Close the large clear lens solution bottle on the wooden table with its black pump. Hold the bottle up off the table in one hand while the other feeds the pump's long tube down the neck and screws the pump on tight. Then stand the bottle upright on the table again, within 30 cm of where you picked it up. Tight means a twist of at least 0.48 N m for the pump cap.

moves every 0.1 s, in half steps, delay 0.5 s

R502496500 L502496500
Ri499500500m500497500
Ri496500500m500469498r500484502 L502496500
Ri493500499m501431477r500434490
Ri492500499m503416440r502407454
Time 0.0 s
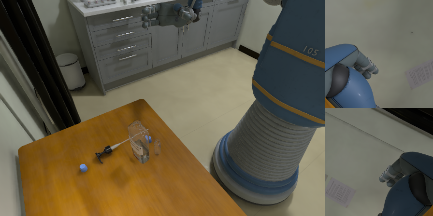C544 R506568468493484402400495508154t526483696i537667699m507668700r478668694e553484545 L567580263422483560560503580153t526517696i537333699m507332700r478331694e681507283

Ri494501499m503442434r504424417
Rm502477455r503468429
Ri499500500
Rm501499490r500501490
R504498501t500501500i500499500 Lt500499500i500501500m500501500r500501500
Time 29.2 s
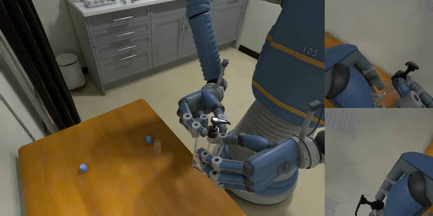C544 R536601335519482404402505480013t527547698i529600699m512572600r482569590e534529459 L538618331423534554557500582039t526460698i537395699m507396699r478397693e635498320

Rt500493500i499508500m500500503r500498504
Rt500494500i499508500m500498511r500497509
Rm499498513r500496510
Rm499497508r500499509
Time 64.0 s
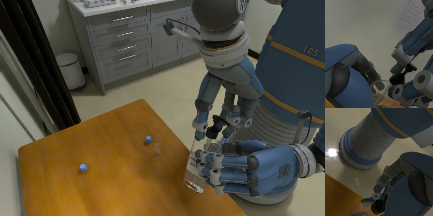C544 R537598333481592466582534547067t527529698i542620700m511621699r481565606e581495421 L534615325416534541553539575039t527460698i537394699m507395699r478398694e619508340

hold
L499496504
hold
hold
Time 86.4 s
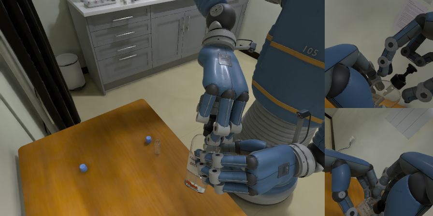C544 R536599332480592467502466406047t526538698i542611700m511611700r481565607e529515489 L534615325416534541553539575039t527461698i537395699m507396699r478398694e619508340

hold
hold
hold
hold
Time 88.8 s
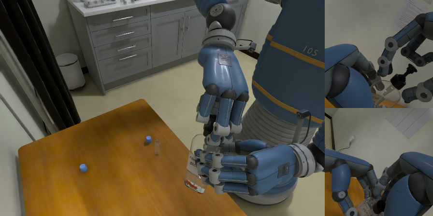C544 R536599332480592467502466406047t526538698i542611700m511611700r481565607e529515489 L534615325416534541553539575039t526460698i537395699m507396699r478398694e619508340

hold
hold
hold
hold
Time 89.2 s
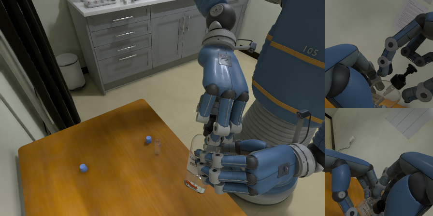C544 R536599332480592467502466406047t526538698i542611700m511611700r481565607e529515489 L534615325416534541553539575039t526460698i537395699m507396699r478398694e619508340

hold
hold
hold
R496496503501498496500t500505500i500496500m500495500e503494492
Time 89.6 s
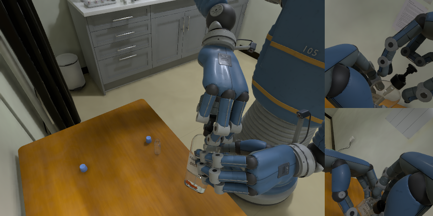C544 R536599332480592467502466406047t526538698i542611700m511611700r481565607e529515489 L534615325416534541553539575039t526460698i537395699m507396699r478398694e619508340

R489494505501496490500e510476489
R483494506502496486500t500505500i500496500m500494500e516460486
R483492504502496488500t500504500i500496500m500495500e518454482
R487492504501498492500t500504500i500496500m500495500e515466482
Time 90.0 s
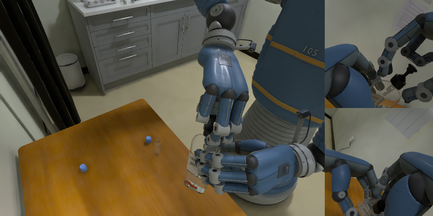C544 R536599332480592467502466406047t526538698i542611700m511611700r481565607e529515489 L534615325416534541553539575039t526460698i537395699m507396699r478398694e619508340

Rt500504500i500495500m500494500e510478483
R498496502t500504500i500496500m500494500
Rt500505500i500495500m500494500
Rt499499500i500495500m500494500
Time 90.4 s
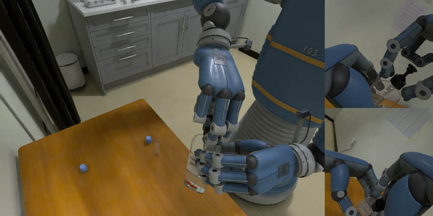C544 R534599333486593467502467406035t527545698i542606700m511604700r481565607e531511489 L534615325416534541553539575039t526460698i537395699m507396699r478398694e619508340

Ri500501500m500494500
Rm500494500
Rm500494500
Rm500494500
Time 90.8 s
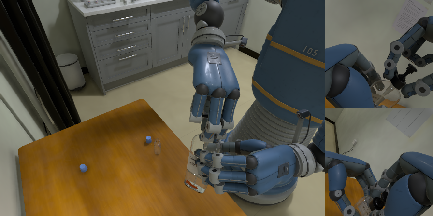C544 R533598333488594467502467406025t527548698i542601700m511596700r481565607e532508488 L534615325416534541553539575039t526460698i537395699m507396699r478398694e619508340

Rt500507498i500497499m500498498r500500499
Rt501513497i499494499m500497497r500500495
Rt501514497i499494499m500496497
R506498503t501514497i499494498m499494497r500500495
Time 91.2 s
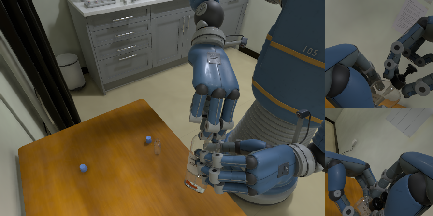C544 R533598333488594467502467406024t526546698i542601700m511589700r481565607e532508488 L534615325416535541553539575039t526461698i537395699m507396699r478398694e619508340

Rt501515496i499492497m499493496r500500495
R506500503t502516496r500501495
Rt502516496i499491498m500493497r500501496
R506498503r500501496
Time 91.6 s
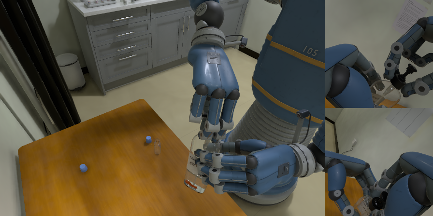C544 R533598333488594467502467406019t526549698i542600700m511588699r481565602e532508488 L534615325416534542553539575039t526460698i537395699m507396699r478398694e619508340

Rr500501496
hold
Rr500502497
hold
